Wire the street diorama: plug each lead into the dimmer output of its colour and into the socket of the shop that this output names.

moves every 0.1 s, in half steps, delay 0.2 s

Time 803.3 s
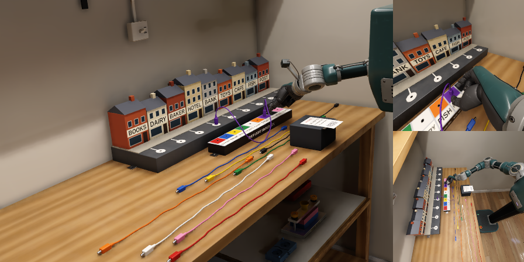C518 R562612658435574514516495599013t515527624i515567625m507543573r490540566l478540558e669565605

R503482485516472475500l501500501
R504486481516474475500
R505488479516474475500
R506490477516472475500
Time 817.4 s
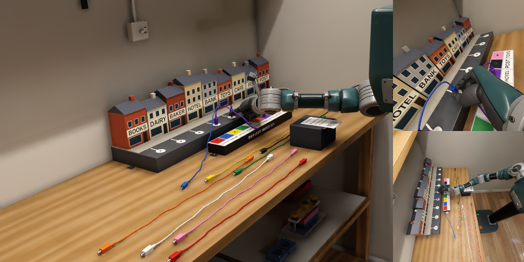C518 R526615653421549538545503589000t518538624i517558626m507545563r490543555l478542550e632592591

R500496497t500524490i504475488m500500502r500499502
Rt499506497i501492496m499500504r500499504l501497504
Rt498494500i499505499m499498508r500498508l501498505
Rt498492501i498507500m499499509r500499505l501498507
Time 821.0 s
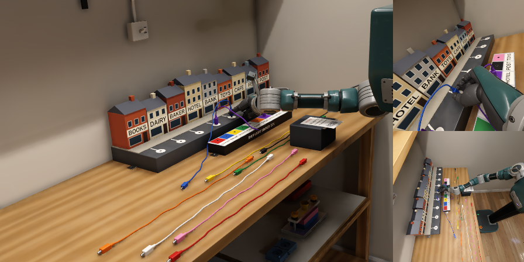C518 R526613653422547540545500589000t516536625i516556626m506545562r490542556l478542551e632592591

hold
R500520493499500504500
R500522493503500510500t503536482r500501500
R501524491507500510500
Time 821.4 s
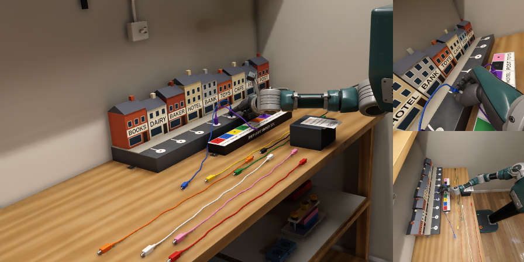C518 R526614653421547540545500589000t517536625i516556626m506545562r490542556l478542551e632592591

R501524491505500506500e502522480
R497520493498500496500e494518481
R492518497489500487500e489506492
R492516497491498491500
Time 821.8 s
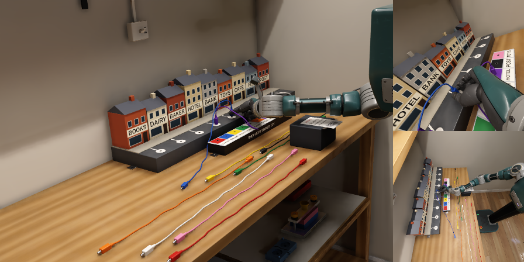C518 R526614653418539542546499589000t518537625i517557626m506545562r490543556l478542551e633595589

R496518495497498500500
R499518492
hold
hold
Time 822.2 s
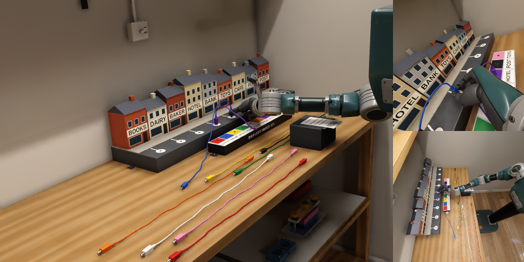C518 R526614653420543541545500589000t519537625i516557626m506545562r490543556l478542551e632595588

hold
R496522492500500500500
R496524492502500501500
R497528490505500504500
R498528489506498505500
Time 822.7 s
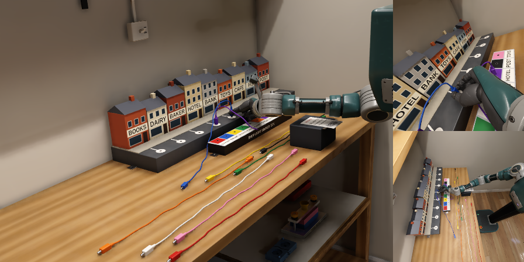C518 R526615653419542542546500589000t519537624i516557626m506545562r490543556l478542551e632596588

R497524490505498504500
R496520492503500502500e497514483
R495520494496500499500i507464480e493514483
R494518495489500495500e492508487
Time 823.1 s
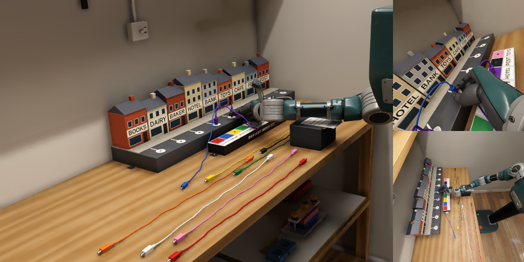C518 R526616653418537543545496589000t520537624i516557626m506545562r490543556l479542550e633597586

R494518495487498491500e491502496
R492516494490498490500
R493516493493500493500
R493516493
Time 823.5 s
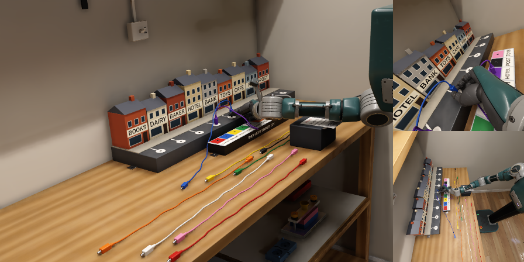C518 R526616653420542542546498589000t520538624i516557626m506545562r490543556l478542550e631598585

R495516494500500503500
R497518493504498508500
hold
hold
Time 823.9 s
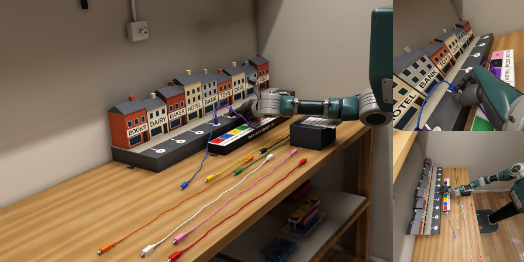C518 R526616653421544542546499589000t520538624i516557626m506545562r490543556l478542550e631598585

hold
R497518493
R499520494
R498522496
hold
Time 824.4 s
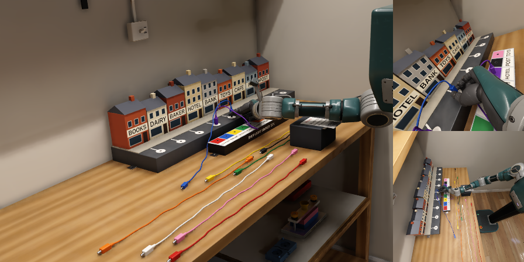C518 R526616653419542542545498589000t520538624i516557626m506545562r490543556l478542550e631598584

R498514496
R498504496t499534483i507465480
R499498494
R499494494
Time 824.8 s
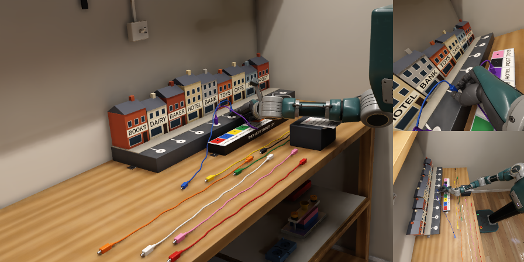C518 R526616653419542542545499589000t520538624i516557626m506545562r490543556l478542550e631598585

R499494494
hold
hold
R500498497
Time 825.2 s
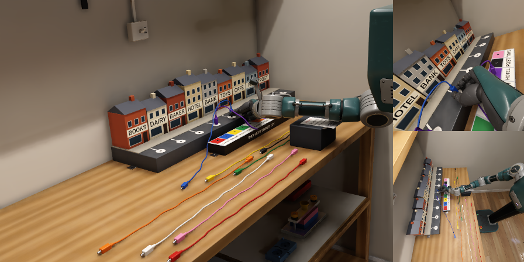C518 R526616653419542541545499589000t519538624i516558626m506545562r490543556l478542550e632599585

R500502497t501533483i507465481
Rt500523490i505475488m500500502r500499501l500499501
Rt497504497i501494496m500499507r500499504l501498505
Rt497490500i500508499m500500507r500498505l501498508
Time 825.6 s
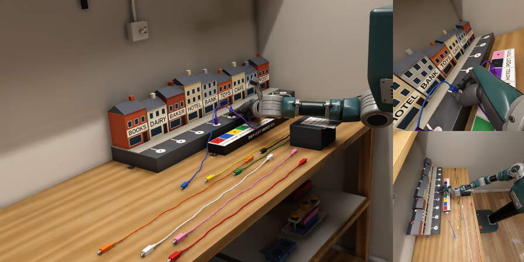C518 R526616653419542541545499589000t519538624i516558626m506545562r490543556l478542550e632599585

Rt496488500i499510499m500499509r500498508
Rt497488500i499510500
Rt499495500i499505500r500499503l500500503
Ri500501500r500500502l500500503
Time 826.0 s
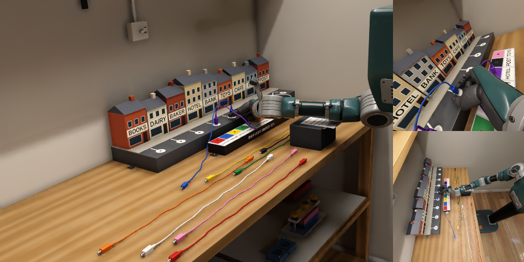C518 R526616652419542541545499589011t515528624i515565625m506544572r490541564l479539557e632599584

R504498498t500501500r500500501l500500503
R520486490t500501500
R534472480502496501500t500502500i500499500l500500501e546496511
R528452476501484498500t500504500i500498500l500500499e554484524
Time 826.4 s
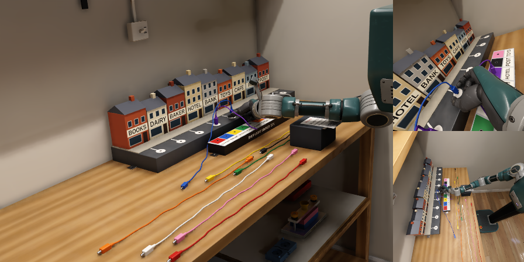C518 R526615652419542541545499589015t515525624i515568625m506543574r490540566l479539560e632599584

R510444473502474494500t501514497i501488497m500500498r500500498l500500497e547472534
R493440463503466492500t500501500i500499500m500500501r500500499l500500499e537466537
R483446448504462491500t501511497i501489497m500500499r500500498l500500498e531464535
R476454431504462491500t499493502i499505502m500500501r500500501l500500501e522468531
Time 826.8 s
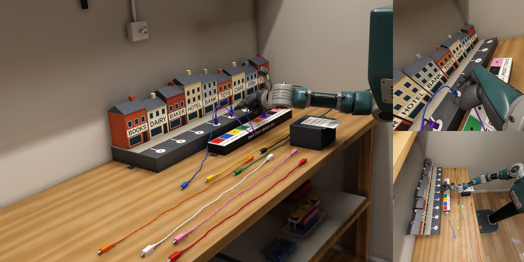C518 R530606647416544531534498594004t515534623i516561624m506543573r490540565l479539559e642596588

R471462417504462491500e511472525
R467470407501462491500i499507502e501478518
R463478401501464491500e492484514
R462488399503466492500e486490509
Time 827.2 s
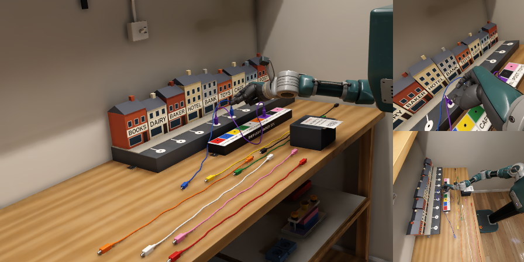C518 R525597632413549509507494600010t515529624i515564625m507543574r490540566l478539560e646590595

R462494399503468492500i500501500e481494506
R462498399503468492500t501500500e474498501
R461504397501470491500e468500499
R462508396502470494500e465502497
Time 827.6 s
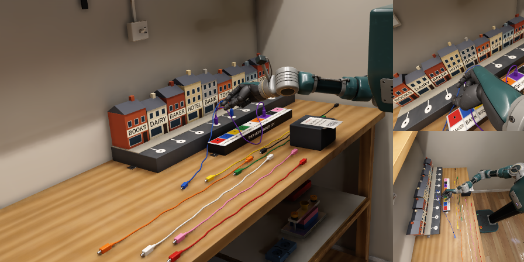C518 R517595611417554490483492598012t514527625i515566625m507543574r490540566l478539560e643587597

R462512399502470494500e464502496
R462516399503470492500e460502493
R461520400501470491500e456502493
R461524400501470491500e454502492
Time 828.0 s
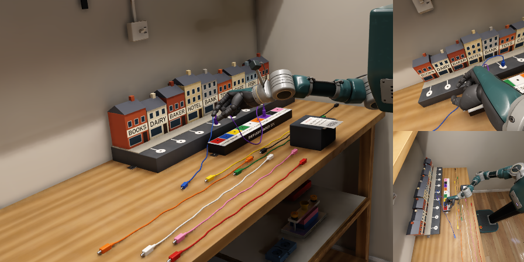C518 R509598590424559473462493592012t515528625i515566625m507543574r490540566l478539560e636588596

R463528401503468492500e453500490
R463534404503468492500e451496489
R464540407503466492500
R465548413501464491500
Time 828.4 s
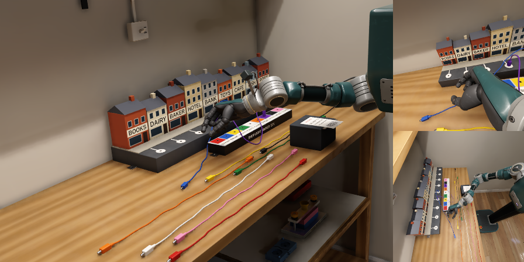C518 R501603569435564459442494581012t515528625i515566625m507543574r490540566l478539560e626589594

R468552422501462491500
R475554440501464491500
R480552456503468492500
R487544473503474492500
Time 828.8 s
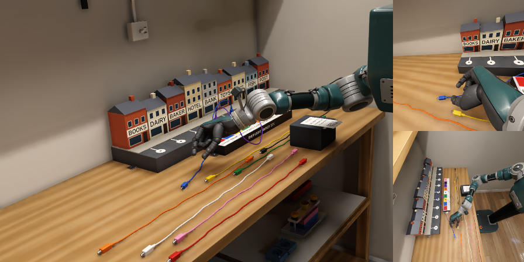C518 R494614551452568445423497564012t515528625i515566625m507543574r490540566l478539560e616587591

R492532484502482494500
R496516492501490498500e484480508
hold
hold
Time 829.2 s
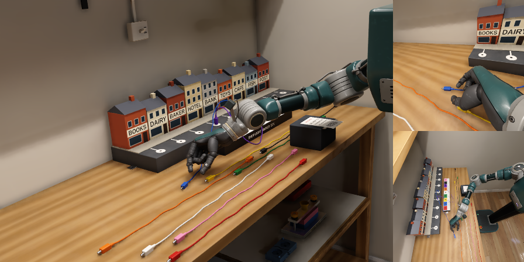C518 R492622546465571439413500550012t515528625i515566625m507543574r490540566l478539560e609582592

hold
hold
R491502491500492500500
R479504488498484499500
R469504485501480498500
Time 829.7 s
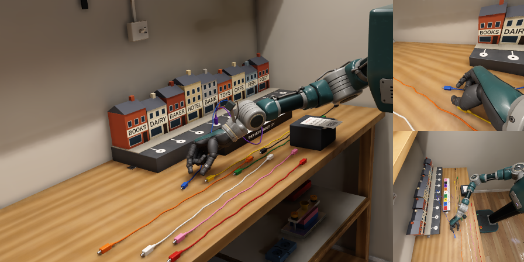C518 R492623546465571439413500549012t515528625i515566625m507543574r490540566l478539560e608581593

R467508484501478498500
R474512481500482500500
R481514486500490500500
R490520483
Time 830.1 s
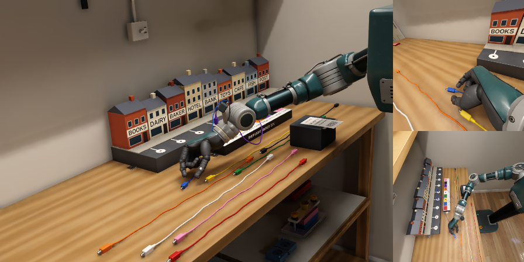C518 R487624543474571434407501537012t515528625i515566625m507543574r490540566l478539560e599573593

R495520486
R499516487
hold
R502502497t499500500
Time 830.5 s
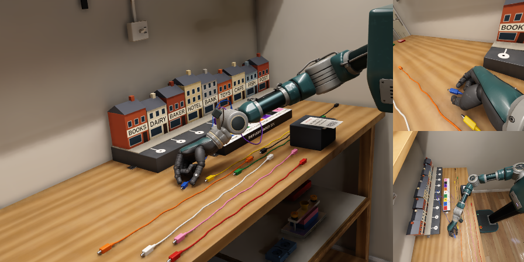C518 R484628541477571433406501533012t515528625i515566625m507543574r490540566l478539560e594572590

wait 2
Rt499506500i500496500
hold
Rt499506500i500495500
Rt499506500i500495500
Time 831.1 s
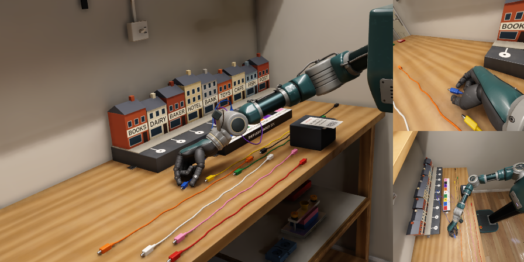C518 R483628540477571433406500533010t516530625i515565626m507543574r490540566l478539560e594572590

Rt499506499i500495500
Rt499506499i501494500
Rt499502499i500498499
Rt500512496i502487495m500500499r500500499l500500499
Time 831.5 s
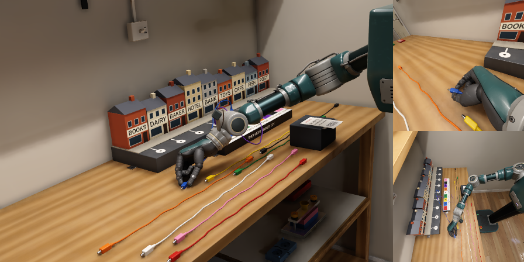C518 R483628540477570433406500533001t516536625i516560626m507543574r490540566l478539560e594572590

Rt502524490i504477489m500500497r500500497l501500497
Rt503531485i506471485
Rm500500497r500500497l501501497
Ri505472486m500500497r500500497l501500497
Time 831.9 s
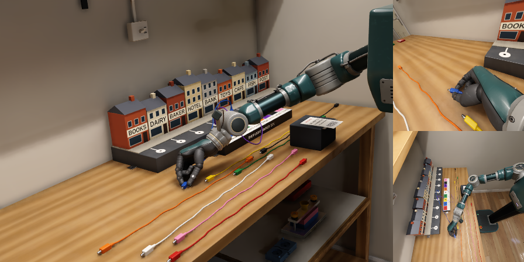C518 R484628540477571433406500533000t516537624i516558625m507544572r490540564l479539558e594572590

Rm500500497
Rm500500497r500500497l500500498
hold
Rm500500497r500501497l500500498
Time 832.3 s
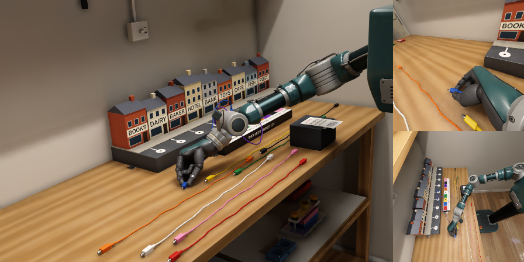C518 R484628540477571433406501533000t516538624i516558625m507544569r490540561l479539555e594572590

hold
Rm500500497l500501498
hold
R500488497503498500500m500501498r499501499
R501466498506498499500
R504440501514498498500t503526489i505474488m500501499r500501499l500501499e495458521
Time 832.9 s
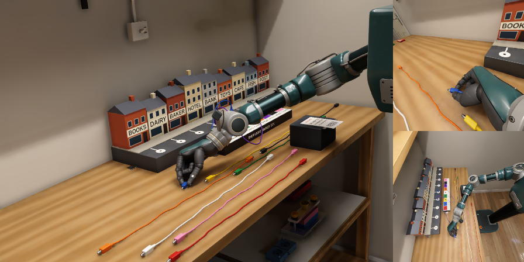C518 R484628540477571433406501533000t516538624i516558625m507544564r490541557l478541552e594572590

R508422506525496496500t502518493i503481492m500501499r500501499e493440527
R511416515534496495500t502519493e490430527
R516418526537496493500t502522491i504478491r500501499
R520424537537494493500t503525489i505475489
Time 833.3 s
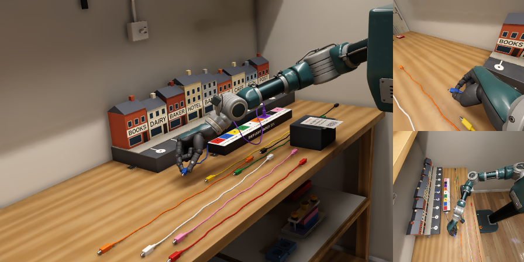C518 R485616542480579442405499531000t516537624i516558625m507545563r490542556l478542551e593565593

R524430545537494493500t503528487i505472487
R529438556539494491500t503529486i505471485
R531444562539494491500
R535450567537494493500e522436524
